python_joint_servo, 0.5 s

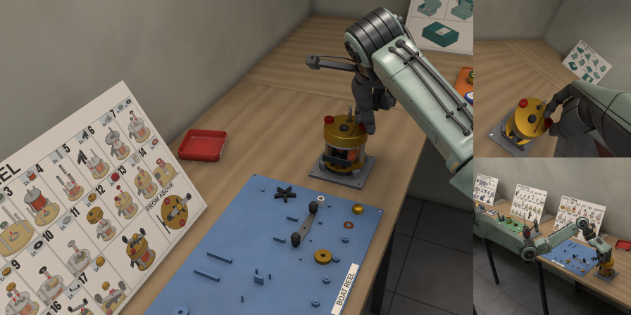R joints 0 37 77 -29 -89 47, 774 -86 125, 1 -1 -100, 60 -80 2, 0, tips 6 44 149, 34 66 149, 8 53 84, -13 50 76. Torso joints 623. Base. Camera 185 474 635, 73 -33 -60, -47 -88 -8
arm.servo_j([-0.005, 0.643, 1.344, -0.512, -1.550, 0.823])
arm.gripper.move(0.000)
arm.move_thumb(0.006, 0.044, 0.149)
arm.move_index(0.034, 0.066, 0.149)
arm.move_middle(0.008, 0.053, 0.084)
arm.move_ring(-0.013, 0.050, 0.076)
torso.move(0.623)
base.move(0.000, 0.000, 0.000)

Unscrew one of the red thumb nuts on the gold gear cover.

arm.servo_j([-0.005, 0.643, 1.343, -0.512, -1.549, 0.823])
arm.gripper.move(0.012)
arm.move_thumb(0.020, 0.035, 0.149)
arm.move_index(0.022, 0.077, 0.149)
arm.move_ring(-0.013, 0.050, 0.075)
